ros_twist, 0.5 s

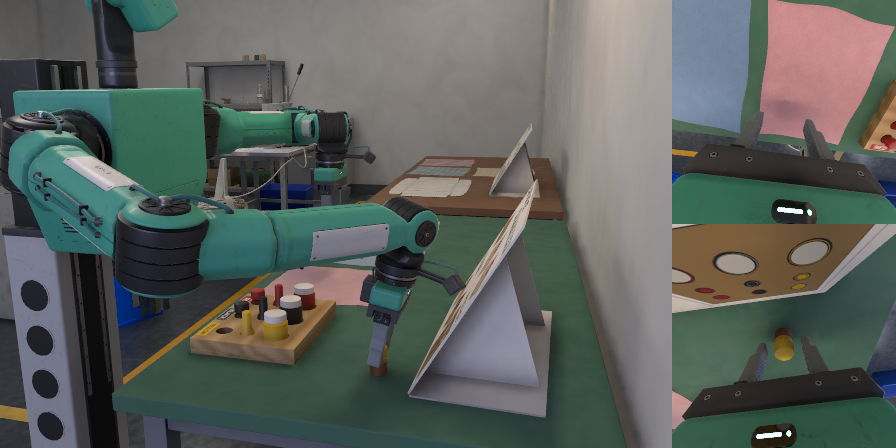R 602 -165 839, -20 0 -98, 0 -100 0, 50. L 381 316 941, 0 -1 -100, -1 -100 1, 59. Base. Camera 803 -1066 1250, -28 94 -22, 96 28 -2

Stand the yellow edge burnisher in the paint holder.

right_twist: {linear: {x: 0.000, y: 0.000, z: 0.000}, angular: {x: 0.00, y: 0.00, z: 0.00}}
right_gripper: {position: 0.043}
left_twist: {linear: {x: 0.000, y: 0.000, z: 0.000}, angular: {x: 0.00, y: 0.00, z: 0.00}}
left_gripper: {position: 0.059}
cmd_vel: {linear: {x: 0.000, y: 0.000}, angular: {z: 0.000}}
